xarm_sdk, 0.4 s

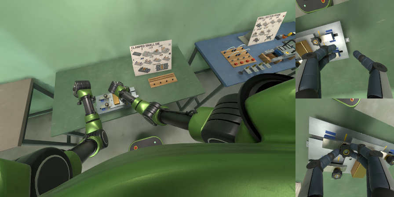R 539 73 95, -6 12 -99, -42 90 14, 23, tips 0 -20 145, 12 20 147, -12 19 146. L 558 353 170, 0 -1 -100, 29 96 -1, 41, tips 0 30 145, 12 -29 146, -12 -29 147. Base. Camera 94 -14 957, 42 -11 -90, -25 -97 0
right.set_servo_cartesian([539.2, 72.6, 95.4, 172.1, 0.1, -154.9])
right.set_gripper_position(155)
right.move_thumb(0.0, -20.4, 144.8)
right.move_index(11.5, 20.2, 146.5)
right.move_middle(-11.5, 19.2, 146.4)
left.set_servo_cartesian([557.8, 352.9, 170.4, -179.5, -0.1, 163.1])
left.set_gripper_position(280)
left.move_thumb(0.0, 29.7, 145.1)
left.move_index(11.5, -28.8, 146.5)
left.move_middle(-11.5, -28.9, 146.9)
base.move(0.0, 0.0, 0.0)

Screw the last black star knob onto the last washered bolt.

right.set_servo_cartesian([537.1, 71.1, 96.4, 172.6, 0.2, -213.6])
right.set_gripper_position(55)
right.move_thumb(0.0, -12.7, 142.2)
right.move_index(11.5, 13.3, 144.6)
right.move_middle(-11.5, 13.4, 144.6)
left.set_servo_cartesian([557.8, 352.7, 170.5, -179.5, -0.1, 163.1])
left.set_gripper_position(281)
left.move_thumb(0.0, 29.7, 145.0)
left.move_index(11.5, -29.0, 146.4)
left.move_middle(-11.5, -29.5, 146.9)
base.move(-0.1, 0.0, 0.0)
